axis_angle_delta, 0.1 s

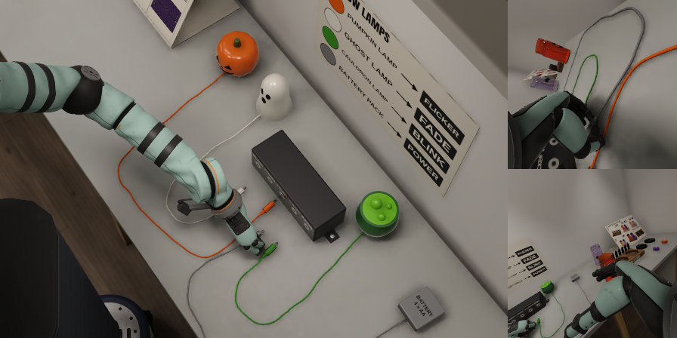R 361 -287 265, 32 85 -43, 93 -38 -5, 81, tips 13 -10 103, 18 89 104, 3 90 105. L 511 122 -2, 33 15 -93, -42 91 0, 2, tips 15 -28 89, 15 -48 90, 5 -37 60. Base. Camera 465 -462 1641, 3 41 -91, 100 -10 -1

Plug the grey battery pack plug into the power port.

right position: 0.0 0.0 0.0; rotation: -0.77 -0.64 0.02 0.1
left position: 0.0 0.3 1.1; gripper: 0.0; thumb: 0.0 -0.3 0.0; index: 0.0 0.3 0.0; middle: 0.0 0.0 -0.3
base: 0.0 0.0 0.0
